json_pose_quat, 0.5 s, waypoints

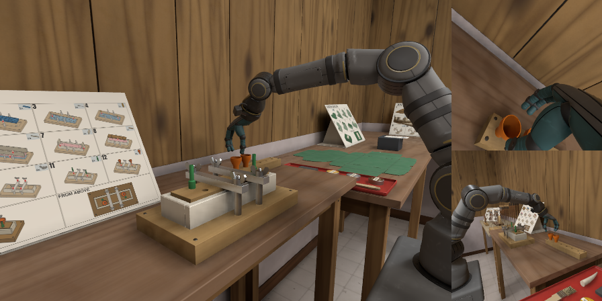R 611 -18 92, 0 0 -100, 97 -25 0, 48, tips 12 9 104, 20 69 105, 6 70 105. Base. Camera 90 598 238, 66 -72 -18, -74 -67 -1
{"arm": {"position": [0.611, -0.018, 0.092], "rotation": [0.002, -0.792, -0.611, 0.000], "gripper": 0.048, "thumb": [0.012, 0.009, 0.104], "index": [0.020, 0.069, 0.105], "middle": [0.006, 0.070, 0.105]}, "base": [0.000, 0.000, 0.000]}

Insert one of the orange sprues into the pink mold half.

{"arm": {"position": [0.611, -0.018, 0.066], "gripper": 0.047, "thumb": [0.012, 0.010, 0.104], "middle": [0.006, 0.069, 0.105]}, "base": [0.000, 0.000, -0.001]}
